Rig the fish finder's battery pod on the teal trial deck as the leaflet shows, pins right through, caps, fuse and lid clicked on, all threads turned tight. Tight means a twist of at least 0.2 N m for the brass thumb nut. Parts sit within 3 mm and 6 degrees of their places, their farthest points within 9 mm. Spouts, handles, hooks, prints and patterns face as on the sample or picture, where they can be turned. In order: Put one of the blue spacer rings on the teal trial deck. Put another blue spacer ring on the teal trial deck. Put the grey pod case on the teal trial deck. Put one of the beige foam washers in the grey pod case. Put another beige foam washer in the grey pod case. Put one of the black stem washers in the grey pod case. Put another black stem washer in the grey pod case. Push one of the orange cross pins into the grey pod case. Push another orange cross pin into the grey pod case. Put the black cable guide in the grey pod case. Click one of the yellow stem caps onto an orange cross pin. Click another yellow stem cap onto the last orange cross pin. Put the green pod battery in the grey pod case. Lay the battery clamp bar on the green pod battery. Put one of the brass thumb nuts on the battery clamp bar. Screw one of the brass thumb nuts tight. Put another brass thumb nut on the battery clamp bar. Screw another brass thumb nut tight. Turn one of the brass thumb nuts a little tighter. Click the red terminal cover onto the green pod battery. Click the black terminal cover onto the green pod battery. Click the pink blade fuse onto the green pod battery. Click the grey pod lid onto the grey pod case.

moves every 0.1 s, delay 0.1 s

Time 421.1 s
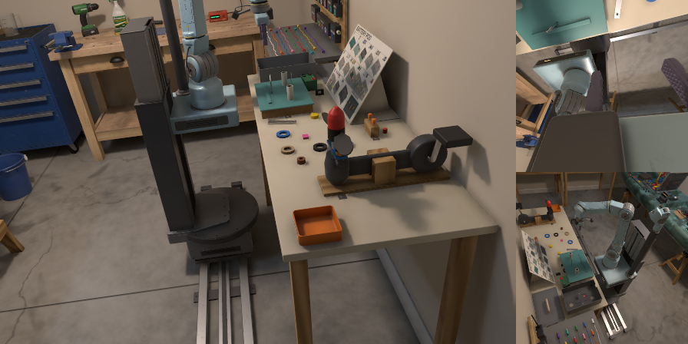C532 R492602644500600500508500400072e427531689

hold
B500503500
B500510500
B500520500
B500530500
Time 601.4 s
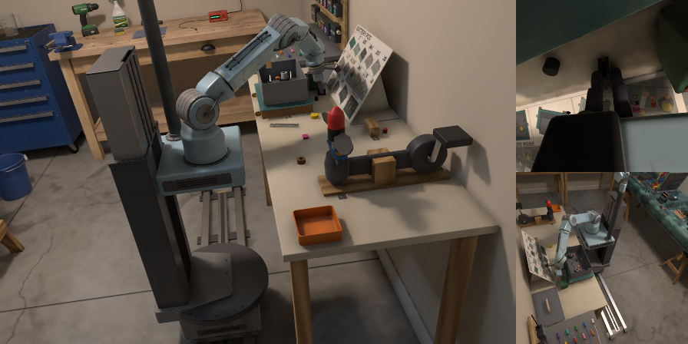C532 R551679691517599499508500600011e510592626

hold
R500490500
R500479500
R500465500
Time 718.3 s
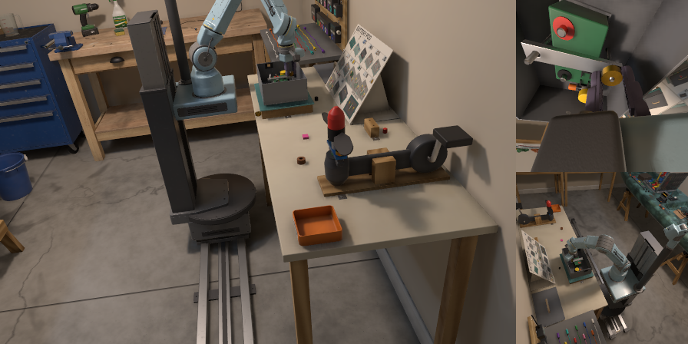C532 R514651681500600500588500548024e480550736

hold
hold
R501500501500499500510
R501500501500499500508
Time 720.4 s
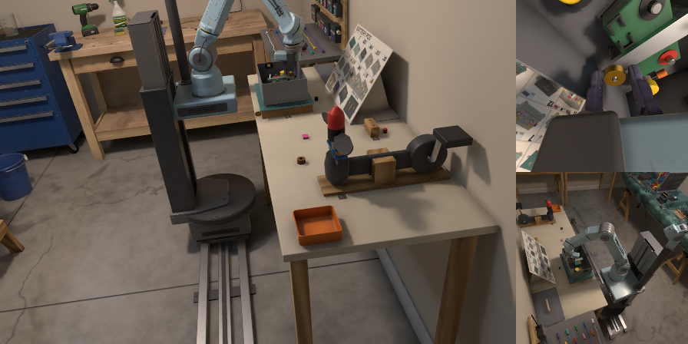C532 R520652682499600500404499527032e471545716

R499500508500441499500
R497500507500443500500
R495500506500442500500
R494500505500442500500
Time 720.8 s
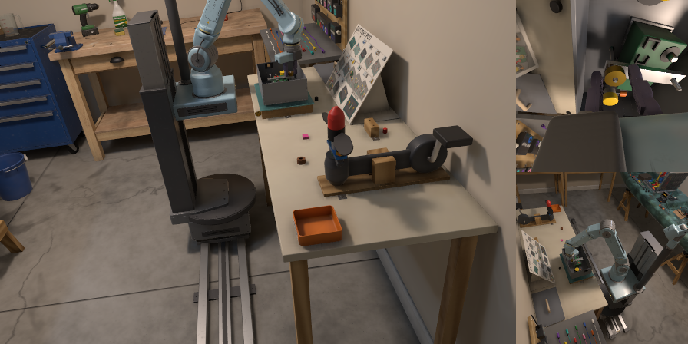C532 R520652685499600500418499443032e467544711

R493500503500443500500
R493500502500444500500
R492500500500444500500
R493500499500445500500e490498485
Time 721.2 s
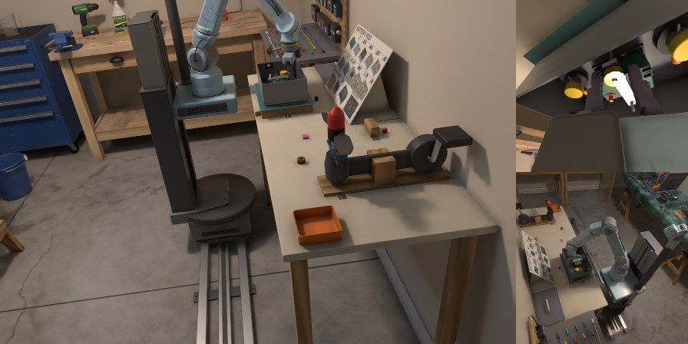C532 R517652687499600500490500400032e463543706

R494499497501446500500
R494500496501445500500
R495500495500446500500
R497500494500447499500
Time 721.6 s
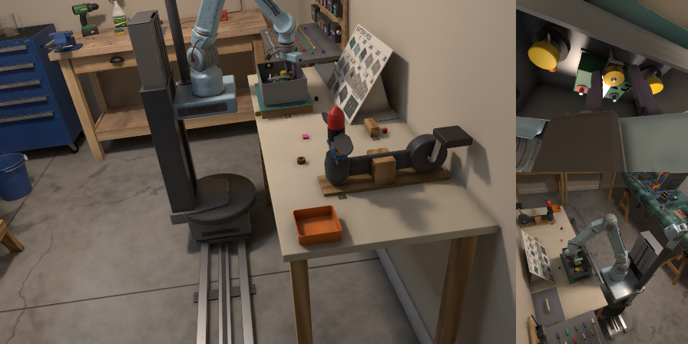C532 R514652686499600500569501427032e459542700

R499500494501454499500
R500500496500474500500
R500500499500493500500
R500500501500499500500
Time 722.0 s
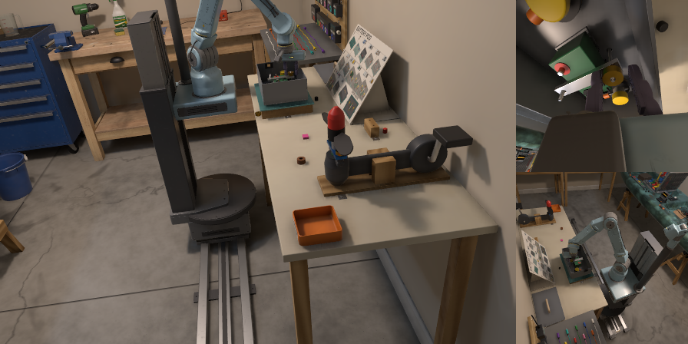C532 R514652684500600500598500482032e457543695

hold
hold
R502500502500524500468
R503500504500547500500
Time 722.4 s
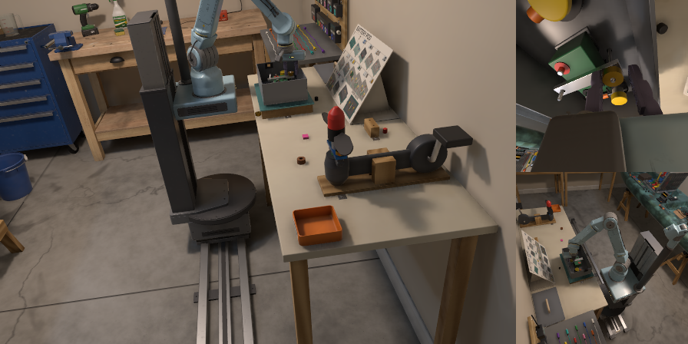C532 R513652684500600500599500483032e457543695

R504500505500555500500
R505500504500556500500
R506500503500555500500
R506500502500555501500
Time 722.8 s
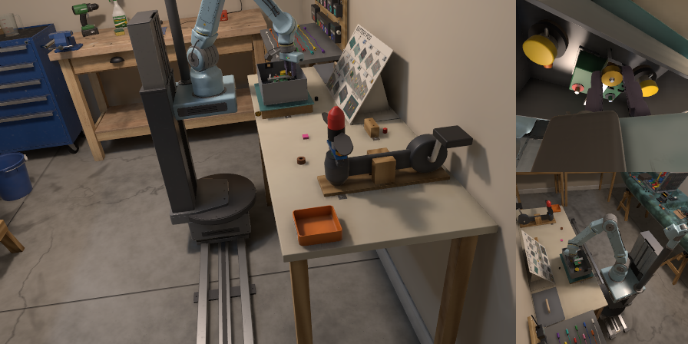C532 R515652686500600500558500419024e460542701

R507500501500556501500
R507500500500556501500
R507500499499557501500
R506500497499556501500
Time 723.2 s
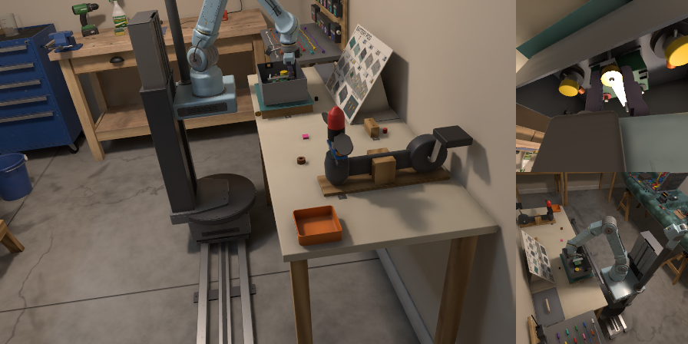C532 R517652686499600500477500403024e464543706

R506500496499558500500
R505500495499558500500
R503500494500559501500
R502500494500558501500
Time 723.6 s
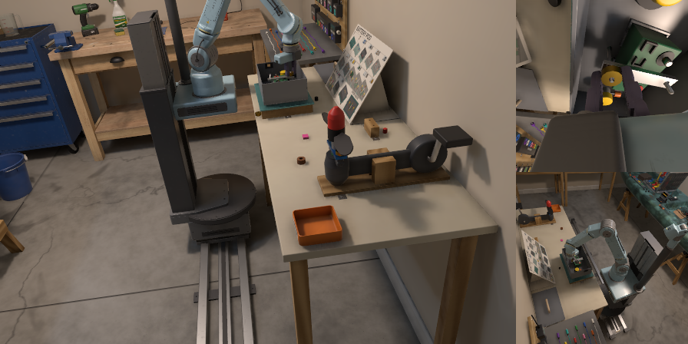C532 R519652685499600500411499455024e468544712

R501500494499558501500e507503509
R499500494499558501500e507503510
R498500494500558501500
R497500495500558501500
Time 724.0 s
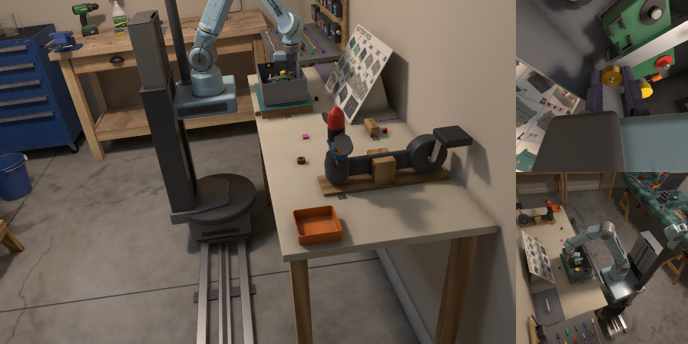C532 R519652682500600500409500541024e471545716

R496500496500559501500
R495500497500559501500
R494500499500558501500
R494500500500558501500
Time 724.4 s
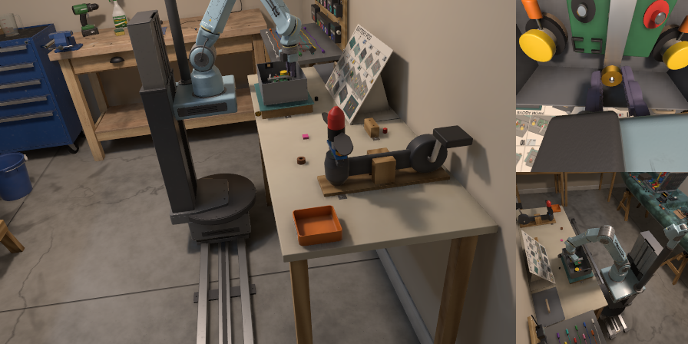C532 R518652680500600500474500596024e474546723

R494500501500558501500
R495500503500558500500
R497500503500542500500
R499500502500519500500
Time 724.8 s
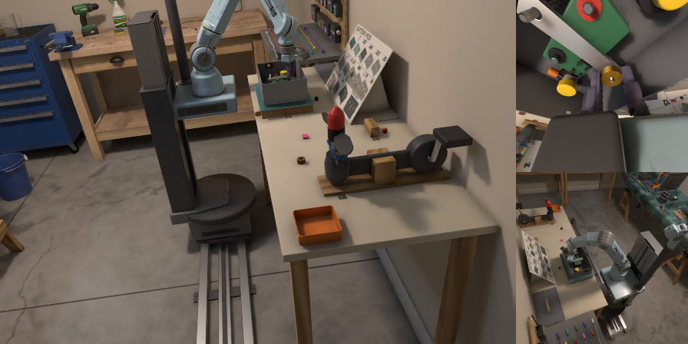C532 R515652680500600500558500581024e478549732

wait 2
R500500500500500500510
R500500500500500500509
R501500500500499500500
hold
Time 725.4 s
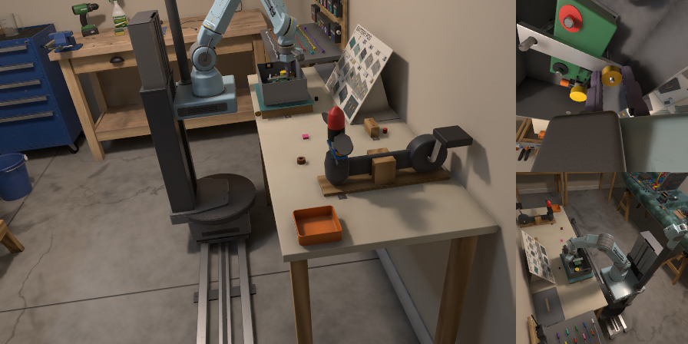C532 R514652681500600500572500570024e479549734

hold
hold
hold
hold
R500496500500497500500
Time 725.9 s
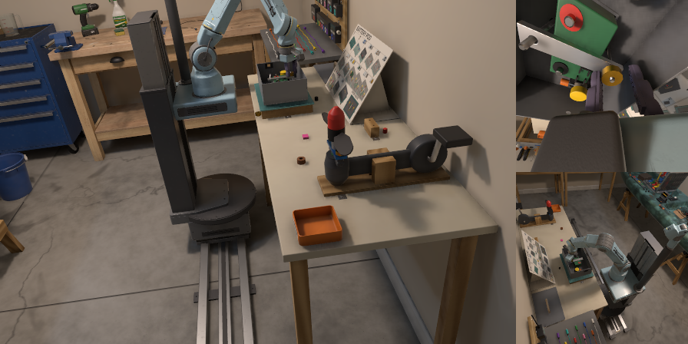C532 R514652681500600500571500570033e479549734

R500492499500495500500
R499491499500495500500
R499492499500495500500
R499487498501495500500
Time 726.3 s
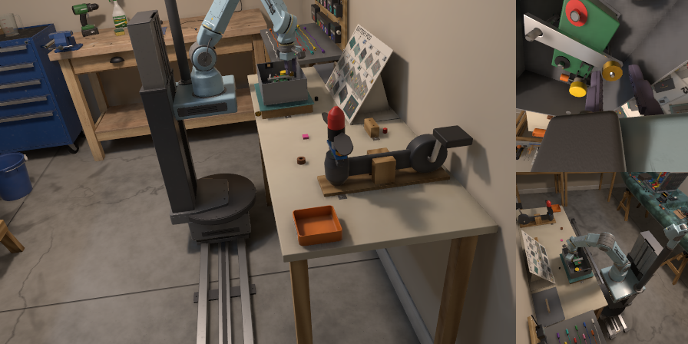C532 R514649680500600500567501574033e477548734

R496481498501493500500
R490478495501483501500
R485479492501473502500
R483485489501468503500
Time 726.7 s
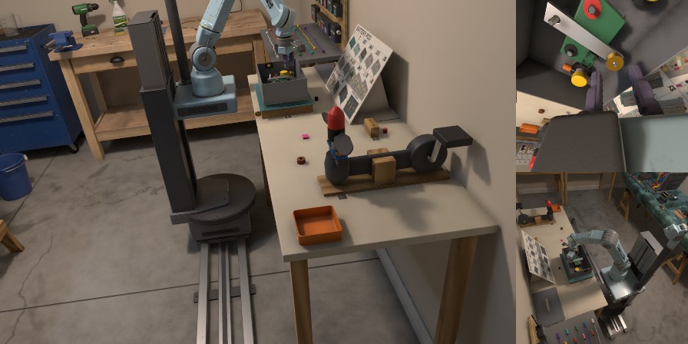C532 R512642679499600501555500583033e471544732

R483491489501467503500
R483495489501466503500
R482496489500466503500
R482498489500466503500
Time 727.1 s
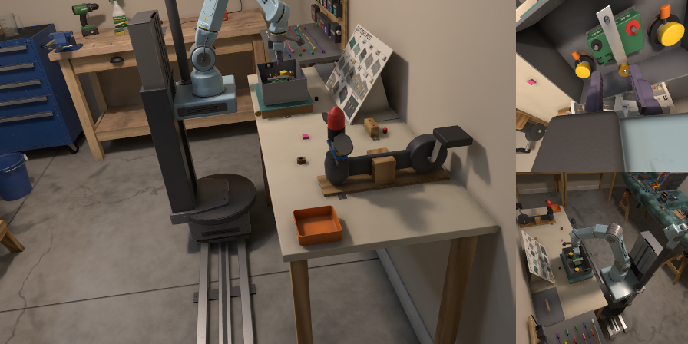C532 R505637675494600501508500600033e463540726

R482499489500466503500
R482501488499466503500
R483501488498466503500
R482502488498466503500
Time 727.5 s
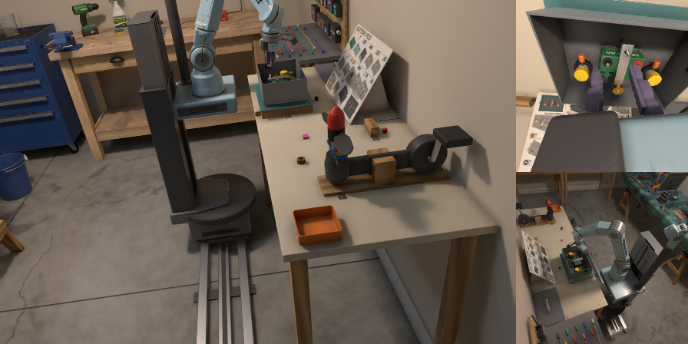C532 R497636670491599496457499590033e457538722

R482503489498466502500
R483503489498466502500
R484503488497466502500
R484504488497466501500
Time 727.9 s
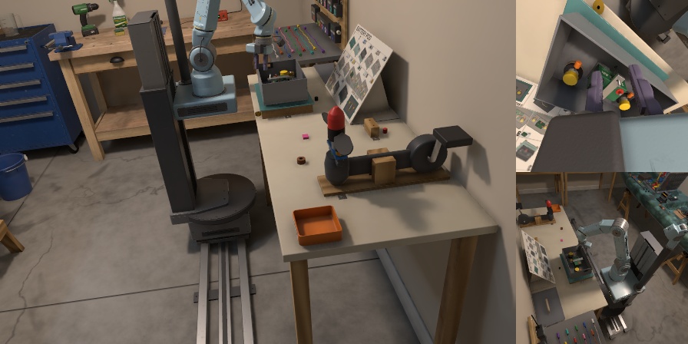C532 R489637665491599488417499556033e451536719

R484505489497465501500
R484507489497466501500
R486509490497466500500
R487510491497466499500
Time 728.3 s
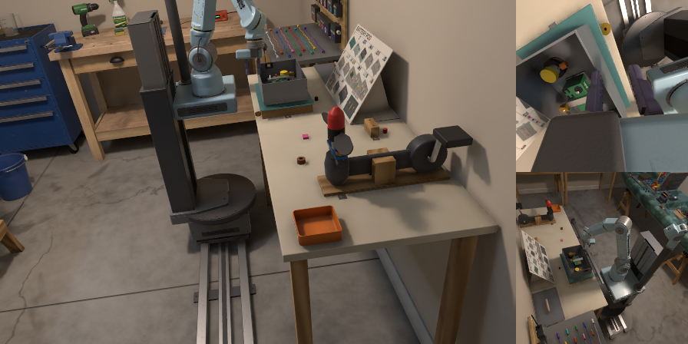C532 R481640660497598481400499506033e445534717

R488512492497466499500
R491513493497470499500
R493513495498472499500
R495513497498474499500
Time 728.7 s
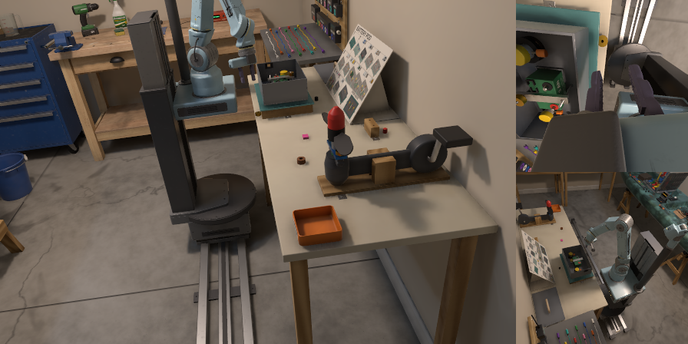C532 R476645656509597479409499458033e442534713

R497512498498477499500
R498512499498479499500
R498512499499479498500
R499512499499479498500
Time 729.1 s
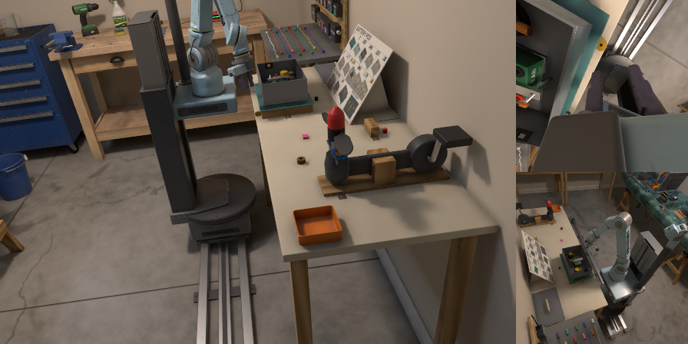C532 R475651656518597481430499429033e440535706

R500512500499479498500
R501512501499479498500
R500512501499479498500
R500513501499478498500
